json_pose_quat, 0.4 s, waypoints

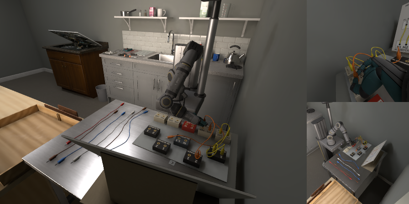R 361 270 170, -62 61 -50, 70 71 0, 2, tips 15 28 91, 16 48 92, 6 38 52. Base. Camera 1021 322 621, -78 -40 -49, -47 88 1
{"arm": {"position": [0.361, 0.270, 0.170], "rotation": [0.464, -0.330, -0.799, -0.191], "gripper": 0.002, "thumb": [0.015, 0.028, 0.091], "index": [0.016, 0.048, 0.092], "middle": [0.006, 0.038, 0.052]}, "base": [0.000, 0.000, 0.000]}

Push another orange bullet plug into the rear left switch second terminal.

{"arm": {"position": [0.362, 0.270, 0.168], "rotation": [0.453, -0.333, -0.806, -0.185], "gripper": 0.000, "thumb": [0.016, 0.036, 0.087], "index": [0.017, 0.039, 0.087], "middle": [0.006, 0.037, 0.053]}}
